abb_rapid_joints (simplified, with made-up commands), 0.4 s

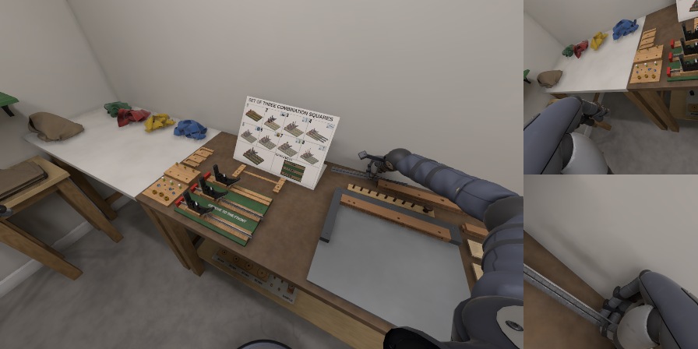R joints 59 66 -73 61 54 -38 47, 609 -625 12, 9 -5 -99, 82 -56 10, 0, tips 15 39 124, 24 53 125, 6 53 125, -10 40 65, -21 39 59. L joints 104 97 -69 133 91 -87 37, 371 371 308, 0 0 -100, -100 0 0, 96, tips 15 12 123, 21 -106 124, 4 -106 125, -13 -107 122, -28 -104 102. Torso joints 721. Base. Camera 131 -20 576, 72 -18 -68, -24 -97 0
T_ROB_R: MoveAbsJ [59.0,65.7,-73.5,61.0,53.9,-38.4,46.8], v10, fine, tool0;
T_ROB_R: g_MoveTo 0.0;
T_ROB_R: Set_thumb [14.9,39.3,124.3];
T_ROB_R: Set_index [23.5,53.5,124.8];
T_ROB_R: Set_middle [6.4,53.5,124.8];
T_ROB_R: Set_ring [-9.6,40.3,65.4];
T_ROB_R: Set_little [-21.4,38.9,59.2];
T_ROB_L: MoveAbsJ [103.7,96.9,-69.0,133.0,90.6,-86.6,36.7], v10, fine, tool0;
T_ROB_L: g_MoveTo 96.0;
T_ROB_L: Set_thumb [15.1,12.0,123.1];
T_ROB_L: Set_index [21.1,-105.7,124.2];
T_ROB_L: Set_middle [4.0,-106.2,125.3];
T_ROB_L: Set_ring [-12.5,-106.9,121.5];
T_ROB_L: Set_little [-28.1,-104.4,102.2];
Set_torso [720.8];
Set_base [0.0,0.0,0.0];

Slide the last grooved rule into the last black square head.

T_ROB_R: MoveAbsJ [60.0,67.0,-72.8,63.0,54.2,-40.3,46.4], v40, fine, tool0;
T_ROB_R: Set_thumb [16.8,55.4,117.6];
T_ROB_R: Set_index [21.2,45.5,121.7];
T_ROB_R: Set_middle [5.9,45.4,120.7];
T_ROB_R: Set_ring [-9.5,40.2,60.1];
T_ROB_R: Set_little [-19.9,39.0,54.1];
T_ROB_L: MoveAbsJ [103.7,97.0,-69.0,133.1,90.6,-86.5,36.6], v10, fine, tool0;
